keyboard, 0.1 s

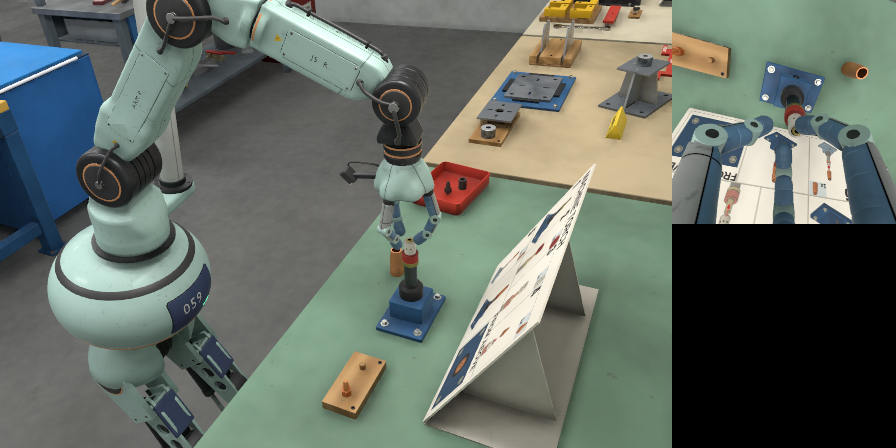R 65 612 872, 0 100 0, 68 0 74, 26, tips 0 -21 146, 18 11 146, -19 10 146. Base. Camera 803, -5 55 83, 100 9 0

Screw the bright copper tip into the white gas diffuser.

> a12 f7 s17 q2 z2 thumb 0 -1 1 index 0 1 1
